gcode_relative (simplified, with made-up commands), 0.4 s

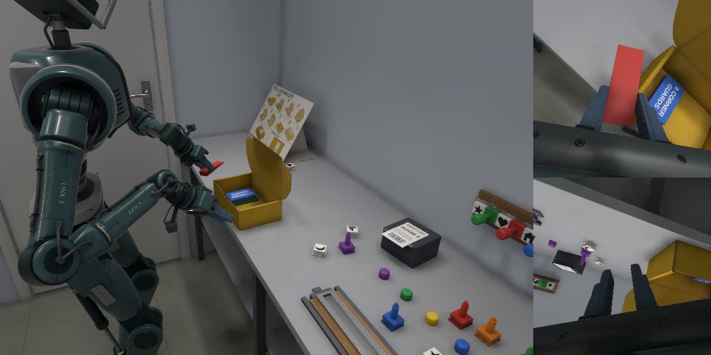R 369 -217 896, 75 7 -66, -43 81 -40, 24. L 387 162 881, 58 27 -77, 58 -80 16, 35. Base. Camera 198 -1086 1456, 28 85 -44, 95 -32 0

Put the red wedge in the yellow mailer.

T2 G91 G1 X41.0 Y-99.1 Z1.7 A4.3 B5.2 C-15.8 S30.2
